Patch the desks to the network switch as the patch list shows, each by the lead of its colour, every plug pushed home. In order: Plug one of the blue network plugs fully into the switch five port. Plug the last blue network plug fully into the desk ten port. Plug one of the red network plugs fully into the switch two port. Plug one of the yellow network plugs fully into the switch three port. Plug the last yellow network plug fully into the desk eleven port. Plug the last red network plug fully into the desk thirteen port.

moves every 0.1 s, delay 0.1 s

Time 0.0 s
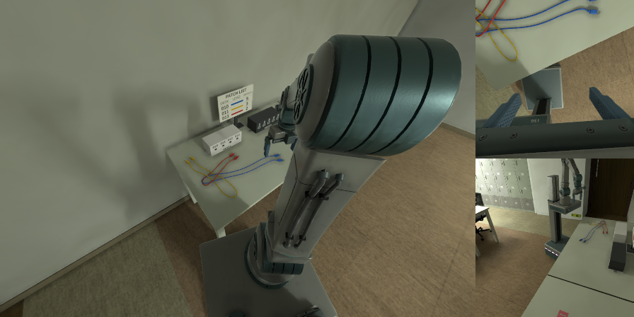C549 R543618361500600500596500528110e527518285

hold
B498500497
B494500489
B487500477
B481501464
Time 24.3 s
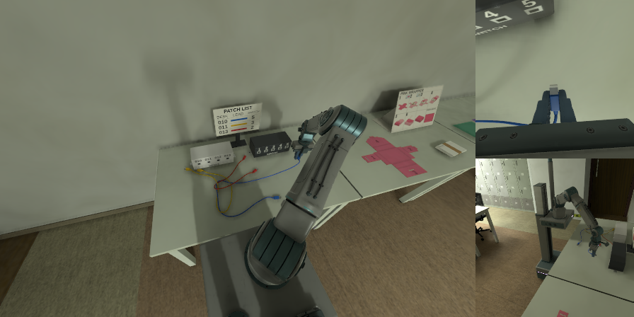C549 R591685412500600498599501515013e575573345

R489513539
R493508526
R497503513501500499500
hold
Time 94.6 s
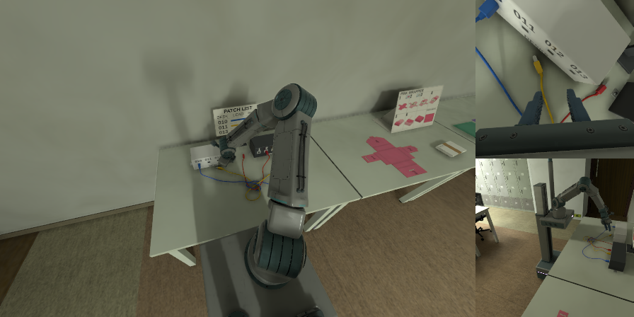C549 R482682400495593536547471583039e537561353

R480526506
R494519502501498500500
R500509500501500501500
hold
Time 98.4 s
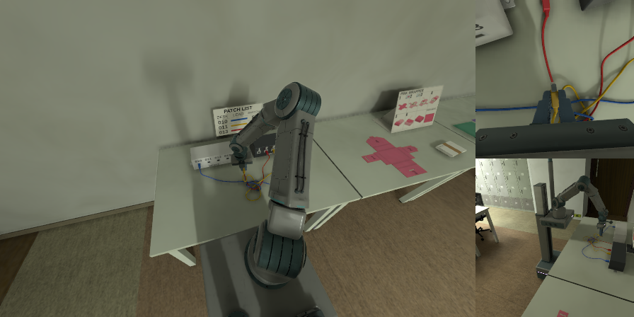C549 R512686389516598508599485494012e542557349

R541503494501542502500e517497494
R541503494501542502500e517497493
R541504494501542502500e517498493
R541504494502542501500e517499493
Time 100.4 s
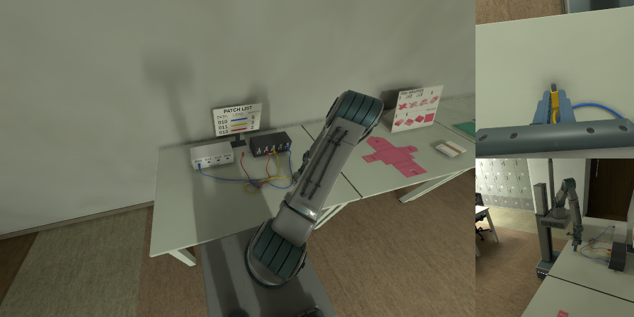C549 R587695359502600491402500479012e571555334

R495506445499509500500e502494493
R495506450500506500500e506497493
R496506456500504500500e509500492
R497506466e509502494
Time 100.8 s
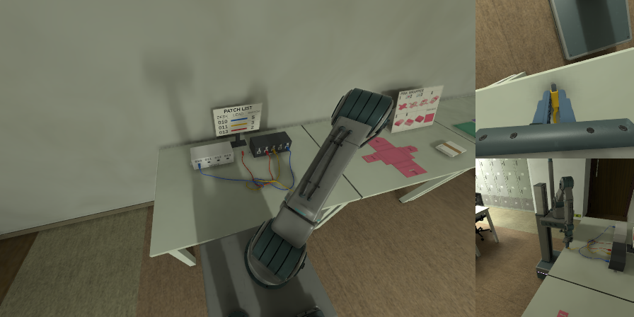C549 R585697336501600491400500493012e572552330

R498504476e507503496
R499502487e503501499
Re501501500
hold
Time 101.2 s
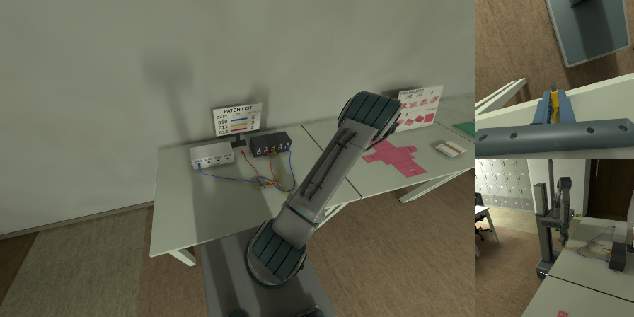C549 R584699325501600491400500495012e575553328

hold
hold
hold
hold
R495499498500495500500
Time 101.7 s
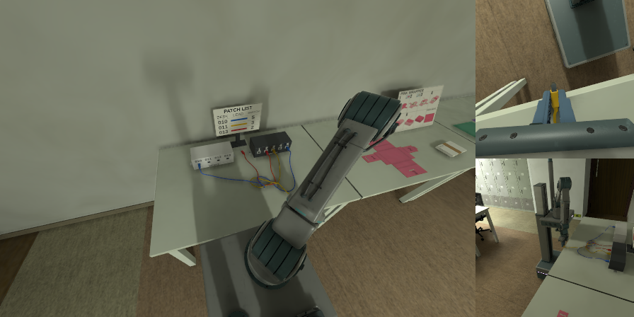C549 R584699325501600491400500495012e575553328

R489498496500490500500
R484499495500484500500
R481500494500481500500
R482501495500483500500
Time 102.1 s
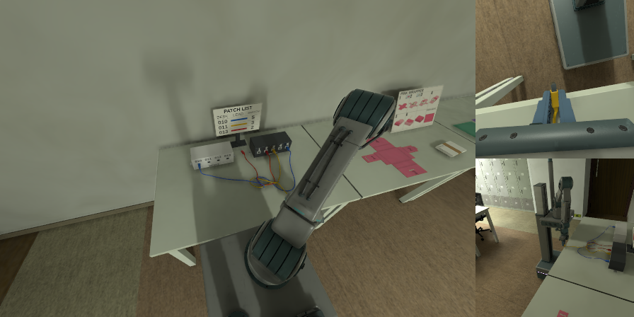C549 R580698324502600491402500481012e572552331

R486501496500486500500
R492501497499492500500
hold
R500500500500500500500
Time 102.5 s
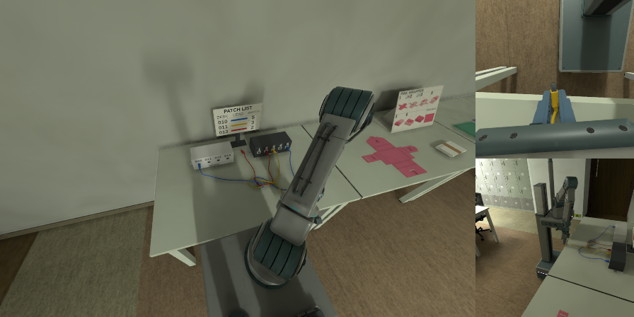C549 R574699322504600491408500462012e565553336

hold
R500500500
R500500500500500500517
hold
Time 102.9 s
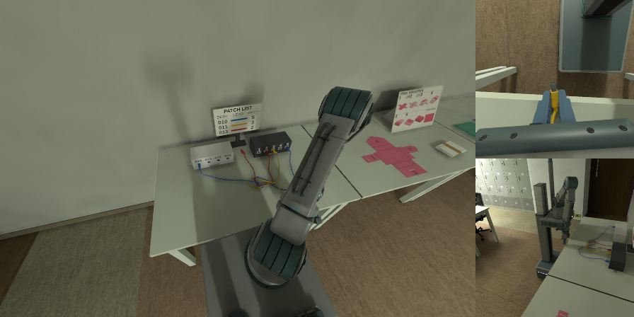C549 R574699322504600491408500462012e565553336

hold
hold
R500500500500500501500
R499499500500500507500
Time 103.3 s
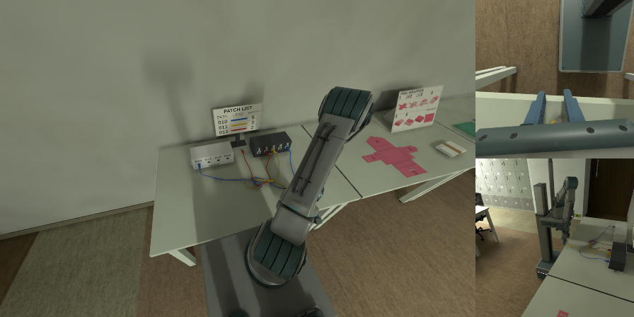C549 R574699322504600491408500462029e565553336

R499498499501500513500
R502499499501501516500e560502444
R502500499501502518500
R500501499501502519500e552516444
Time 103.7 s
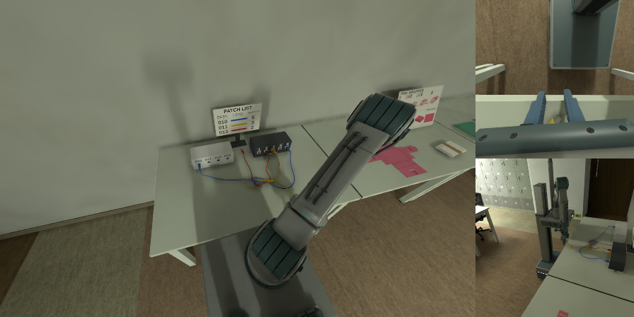C549 R574699322489599492408486462029e581553322

R501501498502502519500e542520451
R499502499501504525500e544531451
R499503500501507535500
R499503500499510542500
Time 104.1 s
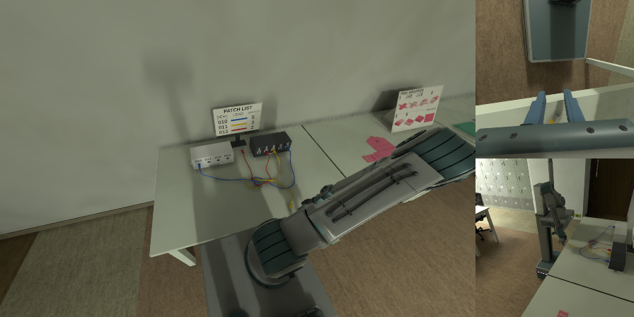C549 R574699321460591493415460465029e601561300

R499502501495510543500
R497502502491508542500
R498502501488506541500e517577500
R499502500488504534500
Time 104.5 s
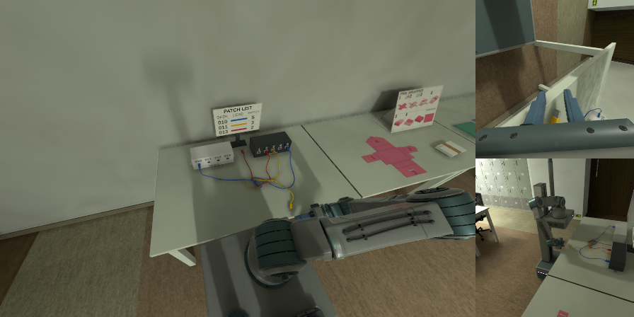C549 R573701322415552498449416479029e617591285

R498501501490501524500e504549504
R497500501494500513500
hold
hold
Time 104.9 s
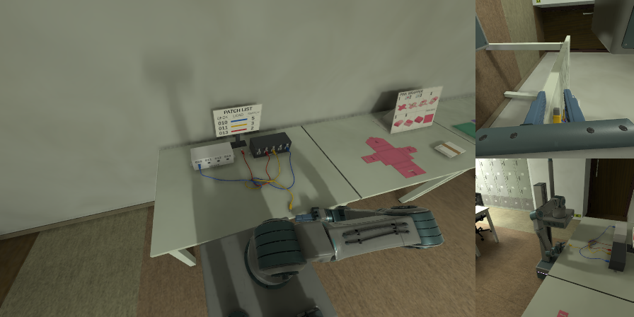C549 R573703322402517497483402493029e620614286

hold
R500499500500500499516
R500495500502500494500
R500488499504501487500
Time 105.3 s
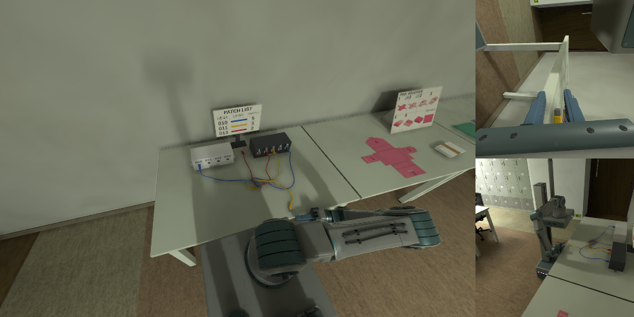C549 R572703322401517497483402493041e620614286

R500477499507502476500
R501471500509504466500e485409480
R500477507506507459500e474405487
R499489514501511456500e465415505
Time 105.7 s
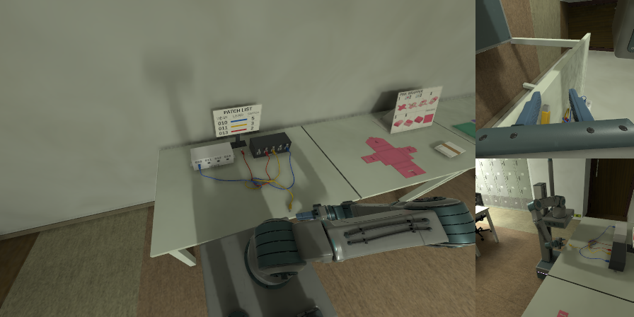C549 R572695322412547503453413485045e617588281

R498501520494514457500
R498507521489517460500
R498507519488515469500
R499505515489512478500
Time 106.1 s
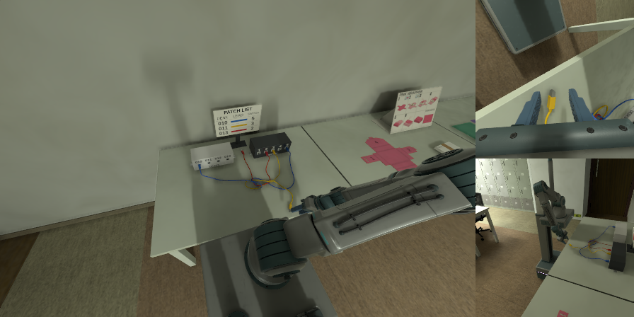C549 R572694329456589510410456503045e600558294

R499504511490511482500
R499504509490511483500
R498504509490510485500
R499503508490508487500
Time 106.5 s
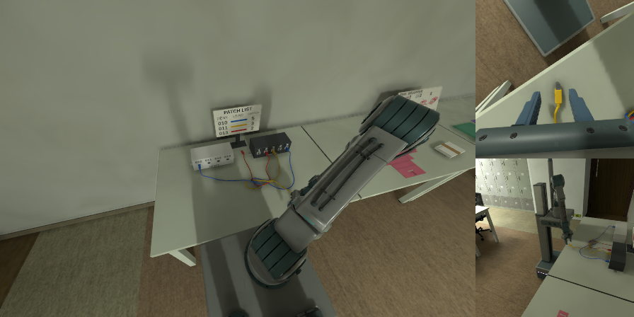C549 R572695334485599500404486524045e579550321

R500502505493505492500
hold
hold
R500500500
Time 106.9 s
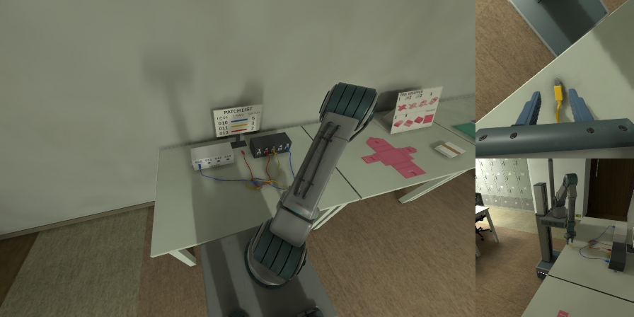C549 R572696337497600492405500533045e564550334

R499501500500500500482e495501496
R498506499500499500500
R497511498500497500500
R497514499500496500500
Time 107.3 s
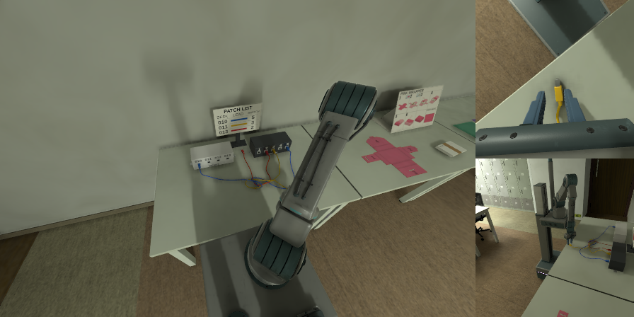C549 R572695337497600492405500532027e563549334

R498515499500497500500
R498510499500498500500
hold
hold
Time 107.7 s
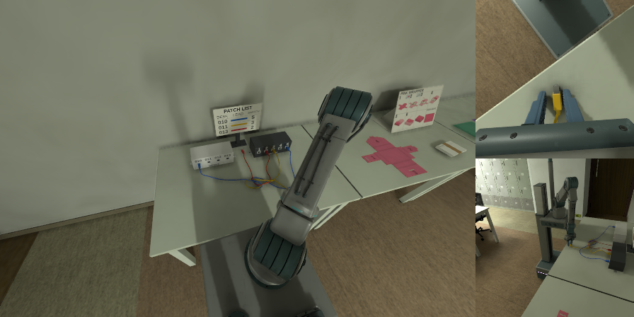C549 R571700336498600491404500528027e565554337

R500500499
R500500499500500500474
hold
hold
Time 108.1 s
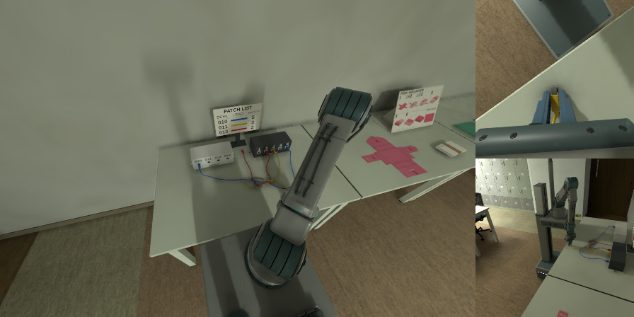C549 R571700336498600492404500527012e565554337

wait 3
R503495494500499500500
R507490488500498500500
R513491481499494500500
R519495478498491501500
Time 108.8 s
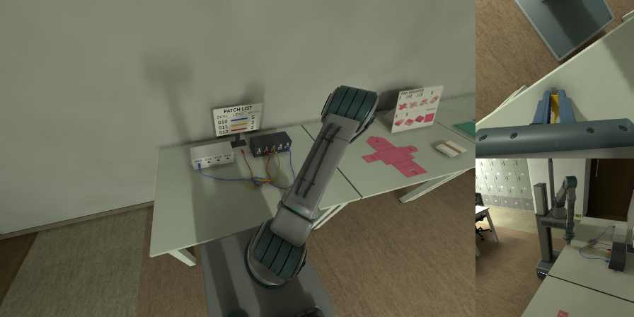C549 R572698333498600492403500525012e566552335

R522499477498489501500
R523500477498489500500
R523501477498488499500
R523501478497488499500
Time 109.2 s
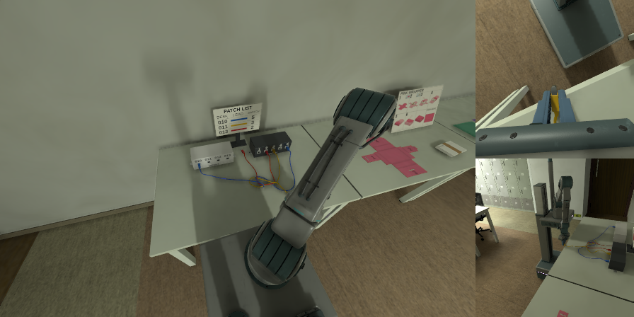C549 R581697323499599488400500509012e572551330

R523501478497489500500
R523501478497489500500
R523501477498488500500
R522501478498489499500
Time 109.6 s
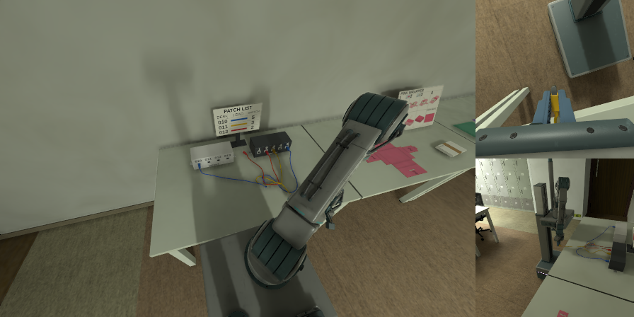C549 R591698314501599484400500492012e577552326

R519500481498491499500
R513500487498493499500
R504500497499498500500
R494501508500504500500
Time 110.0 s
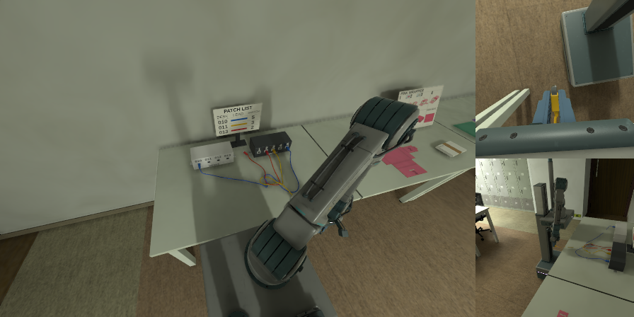C549 R597698307504598482402500480012e581553323

R484501518500509500500
R478502525500512500500
R476502528500513500500
R478503527500512500500
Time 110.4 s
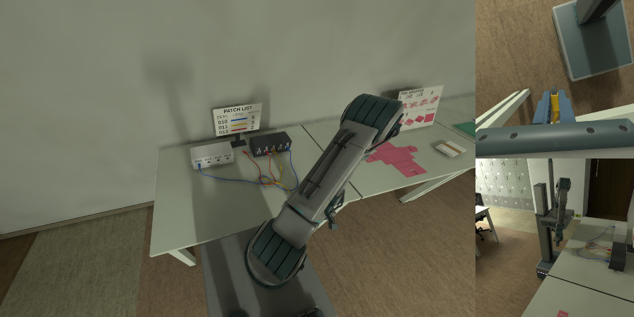C549 R591698315501598482400500493012e577554328

R484505523500508500500
R491506518
R496504510
hold
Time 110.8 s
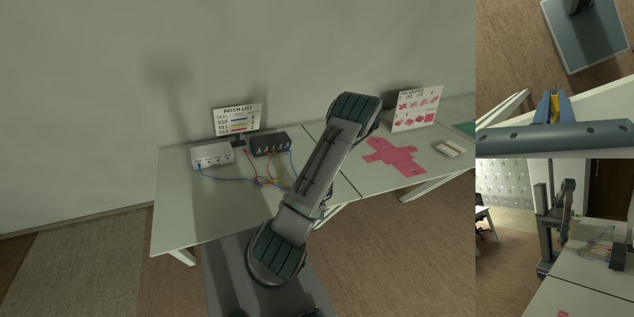C549 R585700324500598482400500503012e571556335

hold
hold
R500499500502500506517
R500498501504501513500
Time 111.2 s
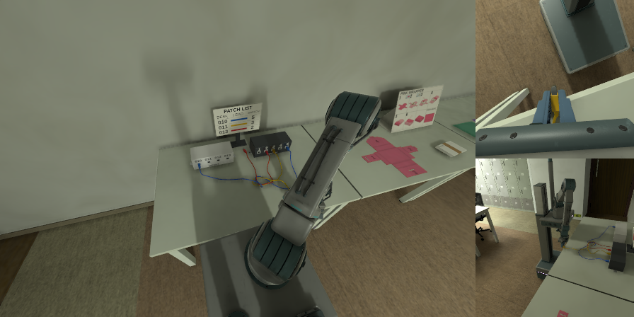C549 R585700324499598482400500503012e571556335

R502499500506501521500
R500501501508501527500e557514448
R499501502509503533500
R499501503511504538500
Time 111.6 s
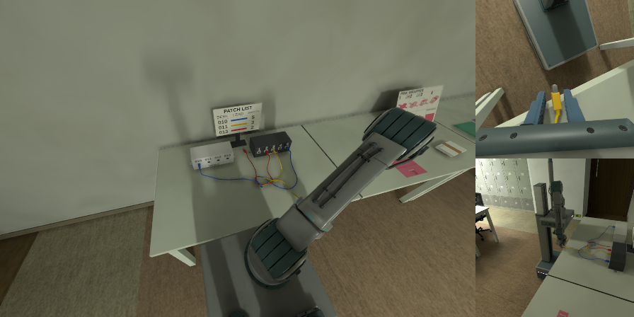C549 R584701324468594491405468503029e589558318

R500501502510505541500
R500501501508505543500e547567460
R499500501506505543500
R500500500504504542500
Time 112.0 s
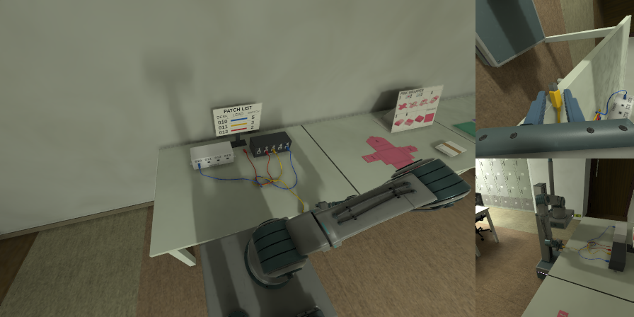C549 R584701325421561505439420502029e611579299

R500500500503502535500
R500500501501501525500
R499500501500501515500
hold
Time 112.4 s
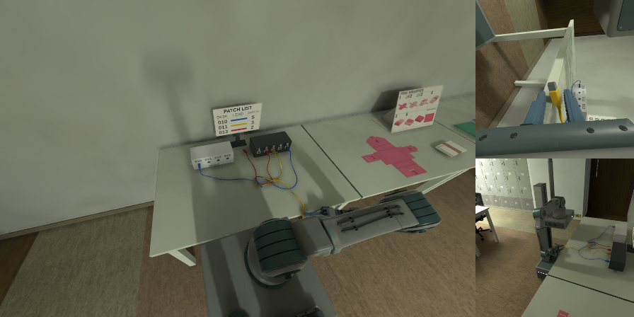C549 R584701325403521510479402501029e618606294

hold
hold
R496500499500501500500e501499495
R492500498500502500500e501497494
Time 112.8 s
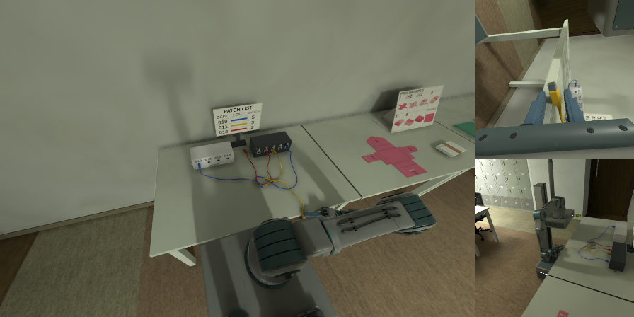C549 R584701326402518510482402501029e618610294

R493500498e501498495
R497500500
hold
hold
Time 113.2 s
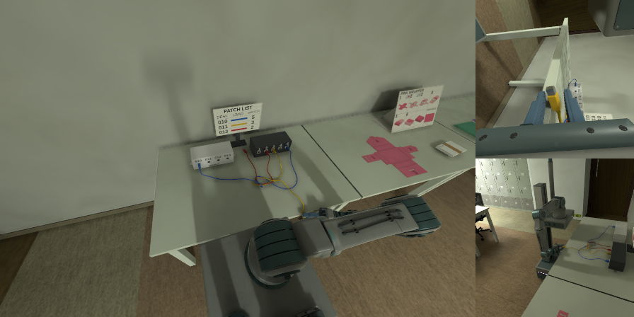C549 R582701325402518512482402501029e619609293

R500500500500500500472
hold
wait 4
R500500500
R501502500500500500500
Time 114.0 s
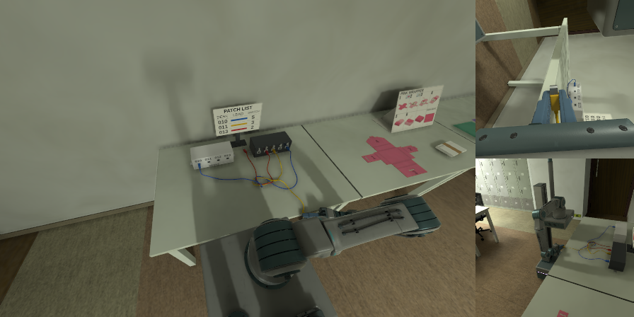C549 R582700325402517512483401501013e619609293

hold
hold
R500497500499500494500
R500490500499500487500
